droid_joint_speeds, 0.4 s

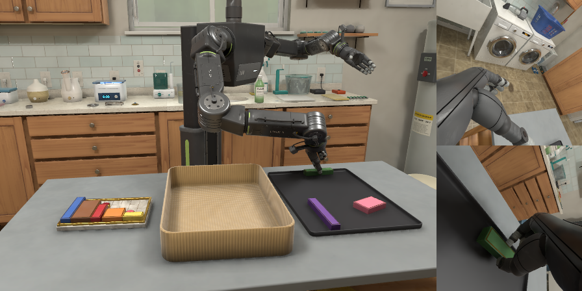R joints 31 43 -45 88 92 -70 -108, 470 -170 827, 32 20 -93, -52 85 0, 10, tips 13 24 104, 13 58 105, 5 36 58, -8 34 52, -18 34 47. L joints 57 78 -52 132 54 -46 135, 510 196 1155, 41 -85 -33, -78 -52 36, 81, tips 13 10 103, 18 -89 104, 3 -89 105, -11 -90 102, -24 -88 86. Torso joints 767. Base. Camera 728 -1222 1221, -50 82 -29, 85 52 -1

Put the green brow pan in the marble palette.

[0.12, 0.20, -0.12, 0.21, 0.16, 0.04, 0.13, 1.00, 0.000, 0.000, 0.000, 0.000, 0.000, 0.000, 0.000, 0.000, 0.000, 0.000, 0.000, 0.000, 0.000, 0.000, 0.000, 0.00, 0.00, 0.00, 0.00, 0.00, 0.00, 0.00, 0.00, 0.000, 0.000, 0.000, 0.000, 0.000, 0.000, 0.000, 0.000, 0.000, 0.000, 0.000, 0.000, 0.000, 0.000, 0.000, 0.000, 0.000, 0.000, 0.000]
